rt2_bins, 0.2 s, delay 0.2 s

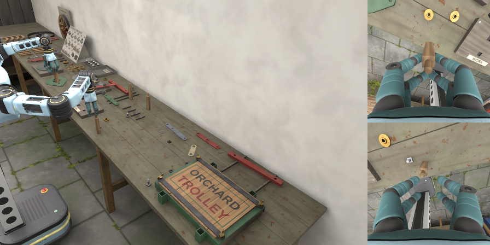R 455 -251 982, 0 0 -100, -25 -97 0, 33, tips 18 -25 131, 19 24 131, -19 24 131, -19 -25 131. L 455 386 1033, 0 0 -100, 38 -92 0, 16, tips 19 16 130, 19 -16 130, -19 -5 127, -19 5 127. Base. Camera -65 -1638 1797, 56 63 -53, 76 -65 3

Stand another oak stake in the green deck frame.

0 128 128 115 128 128 128 179 128 128 128 128 128 128 128 128 128 128 128 128 128 128 128 128 128 128 254 128 128 128 128 128 128 128 128 128 128 128 128 128 128 128
